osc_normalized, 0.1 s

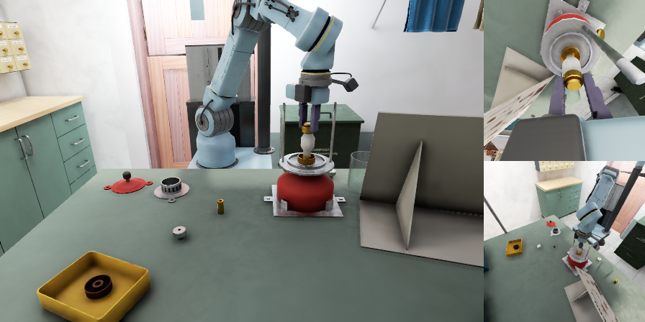R 491 292 202, 1 0 -100, -83 -56 0, 26. Base. Camera 1184 180 405, -92 -7 -39, -6 100 -3

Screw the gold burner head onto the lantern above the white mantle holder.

[0.003, -0.019, 0.000, 0.002, 0.003, -0.331, 0.53, 0.000, 0.000, 0.000]
